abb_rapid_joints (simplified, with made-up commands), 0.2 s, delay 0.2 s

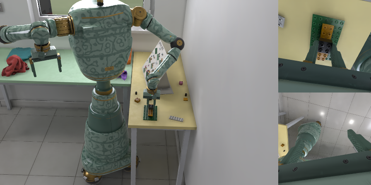R joints 112 77 -90 114 151 -133 87, 361 -391 527, 1 0 -100, 0 -100 0, 110. L joints 51 47 -105 104 65 -68 62, 291 236 81, 0 0 -100, -50 -87 0, 30. Torso joints 477. Base. Camera 1621 -495 1233, -74 36 -57, 42 91 2
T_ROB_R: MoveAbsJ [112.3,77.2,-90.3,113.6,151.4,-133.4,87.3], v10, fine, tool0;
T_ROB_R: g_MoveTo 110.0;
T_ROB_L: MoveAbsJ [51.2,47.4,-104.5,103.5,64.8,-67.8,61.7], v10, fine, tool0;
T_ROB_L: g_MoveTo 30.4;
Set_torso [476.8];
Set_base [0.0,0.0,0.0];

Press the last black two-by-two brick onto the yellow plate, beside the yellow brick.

T_ROB_L: MoveAbsJ [49.5,45.3,-104.3,99.9,63.5,-66.1,62.2], v80, fine, tool0;
T_ROB_L: g_MoveTo 20.6;
Set_base [0.0,0.1,0.0];
